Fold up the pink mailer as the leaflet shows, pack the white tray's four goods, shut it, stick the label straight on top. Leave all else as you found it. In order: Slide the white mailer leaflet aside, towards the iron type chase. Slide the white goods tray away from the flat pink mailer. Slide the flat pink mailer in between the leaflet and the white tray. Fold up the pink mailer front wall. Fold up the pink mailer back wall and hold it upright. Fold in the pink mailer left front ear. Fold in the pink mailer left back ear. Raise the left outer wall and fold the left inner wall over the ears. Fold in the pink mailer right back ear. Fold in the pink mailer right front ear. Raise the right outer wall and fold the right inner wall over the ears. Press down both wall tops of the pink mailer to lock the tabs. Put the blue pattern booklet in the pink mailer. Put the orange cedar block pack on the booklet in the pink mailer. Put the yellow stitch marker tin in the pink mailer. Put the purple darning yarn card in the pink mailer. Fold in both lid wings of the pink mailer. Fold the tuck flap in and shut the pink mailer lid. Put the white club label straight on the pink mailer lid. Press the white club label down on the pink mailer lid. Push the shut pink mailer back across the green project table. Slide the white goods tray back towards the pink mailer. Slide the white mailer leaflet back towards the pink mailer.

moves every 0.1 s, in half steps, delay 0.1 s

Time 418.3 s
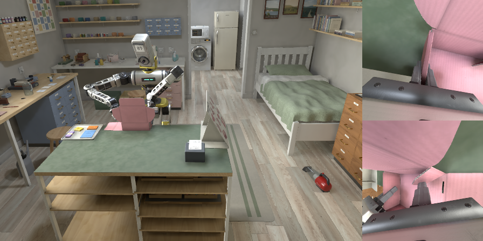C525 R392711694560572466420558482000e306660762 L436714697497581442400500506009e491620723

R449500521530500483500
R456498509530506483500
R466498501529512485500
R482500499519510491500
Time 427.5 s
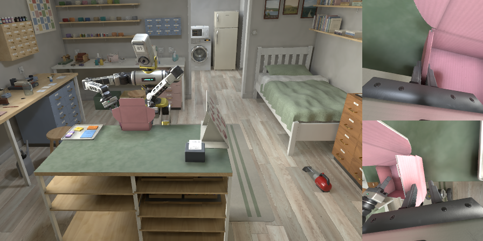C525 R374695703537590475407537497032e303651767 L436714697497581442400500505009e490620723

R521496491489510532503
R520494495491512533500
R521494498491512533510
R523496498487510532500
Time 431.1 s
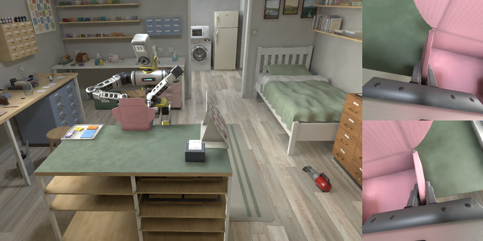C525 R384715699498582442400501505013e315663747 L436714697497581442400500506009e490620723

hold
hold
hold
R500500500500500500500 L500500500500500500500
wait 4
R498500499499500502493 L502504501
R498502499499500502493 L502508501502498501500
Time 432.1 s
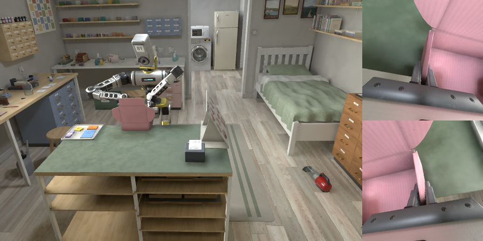C525 R384715699498582443400501505013e315663747 L436714697497582442400500506009e491620723

R501502498500500500495 L501508502
R501504498500500500500
hold
hold
R505502483500498500500 L505506489502496501500
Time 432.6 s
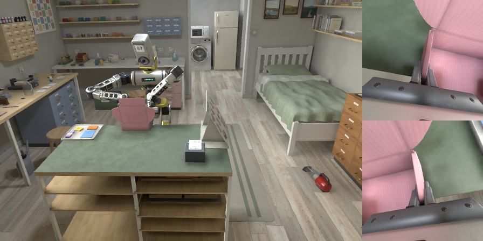C525 R384715699497582443400500505008e315663746 L436714697497582442400500505009e491620723

R508500463500494500500 L509502475502494501500
R515500438500490500500 L514502456502490501500e522520496
R517500424500488500500 L519502447502488501500e529530493
R520500418500488500500 L520502443502486501500
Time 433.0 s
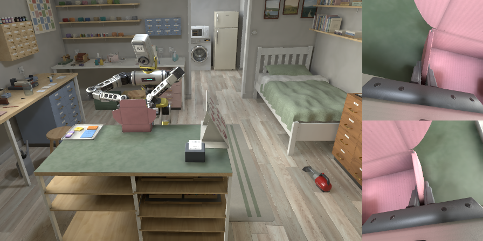C525 R386715687501582443400500498008e319662743 L439714689501582443400500498009e494624722

R520502420500488500500 L517502445500486500500e514520495
R516502436498490499500 L514502456500490500500e514524495
R510502457500494500500 L510502470500494500500e514524495
R504500476 L505502483
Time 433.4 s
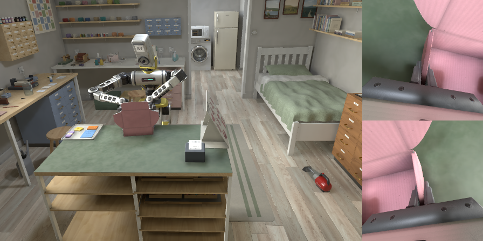C525 R390715673506582443400500490008e323662738 L442714679506582443400500490009e497628721

R501502490 L502502492502498501500
R499502496500500500500 L501502498
hold
hold
hold
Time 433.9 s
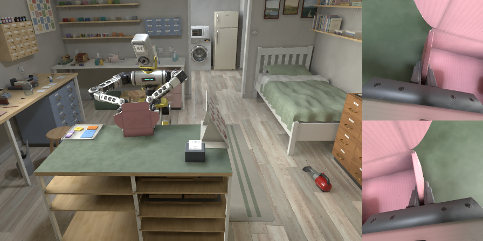C525 R390715672506582443401500489008e324661737 L442714678506582443401500490009e497629721

R500502500500500500508 L501516498502500501508
L501530496
L501544496
R500502500500500500500 L501546498500498500508
L502542499
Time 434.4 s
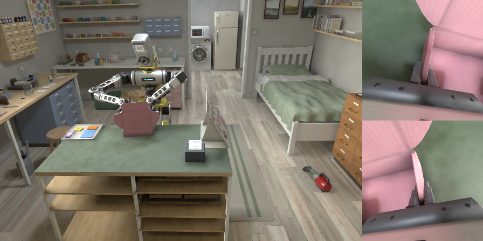C525 R390715672506582443401500490009e324662737 L442716678506582443401500490010e497630721

L503536497498500499518
R502514499 L503518497
R502526501 L504502495
R502538501500498500508 L504498495
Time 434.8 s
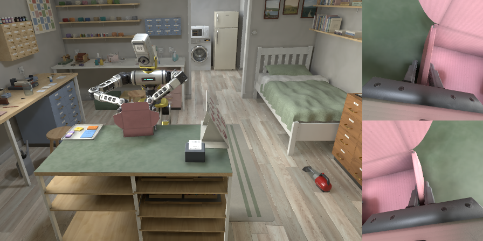C525 R390715672506582442400500490009e324662737 L442717678505583445401499490028e497630721

R501546502 L502500494494498498500
R501542502
R501538502502498501518 L499506496499500498504
R502520501 L503514497500500485500
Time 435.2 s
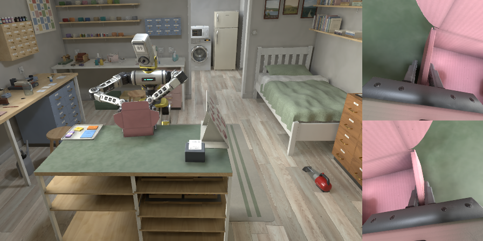C525 R390717672505582443400500490024e324662737 L442716678506582444401500489028e497630721

R500504500 L505522497501500475500
R501500498 L505534497501500482500
L499542496
R501504496 L499544496e486532492
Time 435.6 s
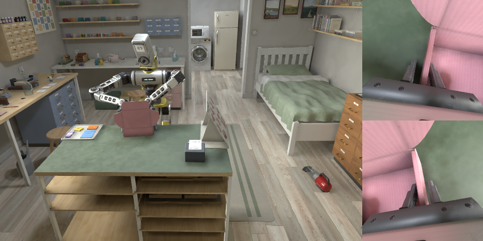C525 R390716673506583444401500489028e324662737 L444717678515582445401511490032e493630720

R499506496498500501504 L499538496497500497497e491530493
R495514495499500512500 L495510495493498509500
R493524496497500524500 L494482492489496518500
R493534496497500518500 L496478493490498514500
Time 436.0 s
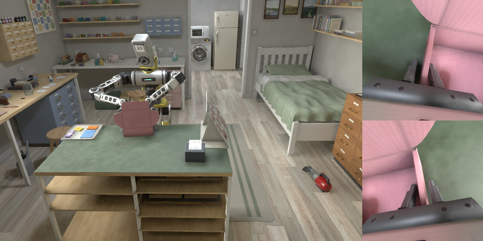C525 R390717672501582443401494489032e326662735 L443717678510584446401505490029e497631721

R497542497498500508500 L497486495
R499544498
R499540498500502500497
R503514497499502489496
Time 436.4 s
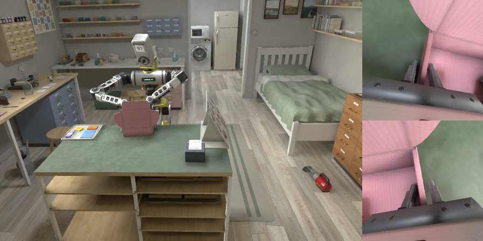C525 R389717672497582443401488489032e327662735 L442714678506582443401500489029e498630721

R505490495497502481500
R504480493494502484500
R501482496494502490500
hold
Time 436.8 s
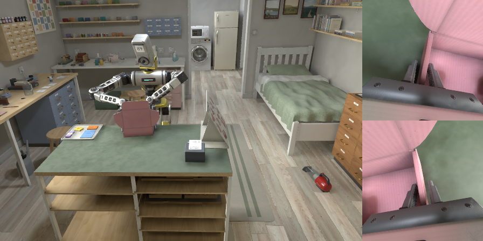C525 R390715672505583444401499489028e324662737 L442714678506582443401500489029e498630721

hold
hold
hold
hold
L502502501
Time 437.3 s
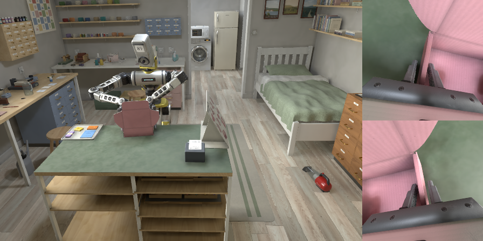C525 R390714672506582443401500490028e324662737 L442714678506582443401500489029e498630721

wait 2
L500502500
hold
R501498498 L500498500
R500480500 L500480500
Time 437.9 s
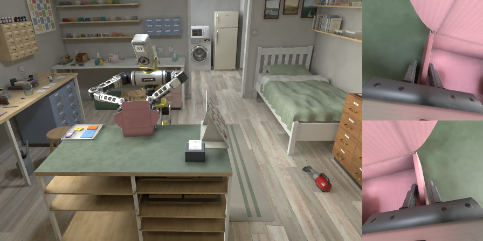C525 R390714672506582443401500490028e324662737 L443714678506582443401500489029e498630721

R500458500 L500456500500500500497
R496432501 L504426499
R489416503500500500509 L515408500502500501504
R468422510502502501500 L543420508503496503500
